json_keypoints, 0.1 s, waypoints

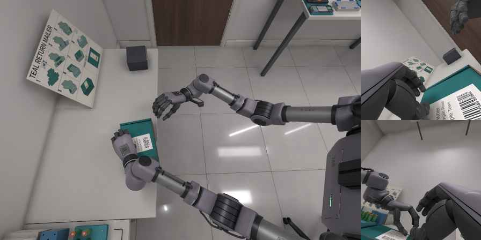R 688 -55 946, 29 85 -44, 44 29 85, 33, tips 15 23 124, 23 70 125, 5 70 125, -13 71 121, -33 71 110. L 796 82 890, 45 -36 -82, -63 51 -58, 21, tips 17 -33 122, 22 -69 125, 5 -69 125, -13 -70 121, -33 -70 109. Base. Camera 500 231 1667, 13 -38 -91, -92 -39 3
{"right": {"points": [653.6, -157.2, 999.4, 676.4, -62.9, 924.0, 699.5, -47.5, 968.6], "thumb": [15.3, 22.8, 124.3], "index": [22.6, 70.3, 125.2], "middle": [5.0, 70.3, 125.3], "ring": [-12.9, 70.6, 121.5], "little": [-33.1, 71.0, 109.5]}, "left": {"points": [741.7, 125.4, 988.1, 782.7, 92.8, 878.1, 808.9, 71.6, 902.0], "thumb": [16.7, -32.9, 122.3], "index": [22.5, -69.2, 125.1], "middle": [5.0, -69.2, 125.4], "ring": [-12.8, -70.1, 121.3], "little": [-32.9, -70.1, 109.4]}, "base": [0.0, 0.0, 0.000]}

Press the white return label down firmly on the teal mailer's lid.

{"right": {"points": [651.7, -157.3, 999.2, 675.5, -63.3, 923.7, 698.8, -48.1, 968.5], "thumb": [15.0, 22.6, 124.3], "index": [22.3, 70.6, 125.4], "middle": [5.0, 69.5, 125.2], "ring": [-13.0, 70.7, 121.5], "little": [-32.6, 71.3, 109.5]}, "left": {"points": [740.3, 123.9, 982.0, 776.8, 94.4, 868.3, 810.9, 66.7, 899.2], "thumb": [13.7, -19.8, 125.3], "index": [22.2, -69.6, 125.8], "middle": [5.0, -69.3, 125.8], "ring": [-13.1, -70.1, 121.3], "little": [-33.1, -70.0, 109.4]}, "base": [0.1, -0.1, 0.000]}
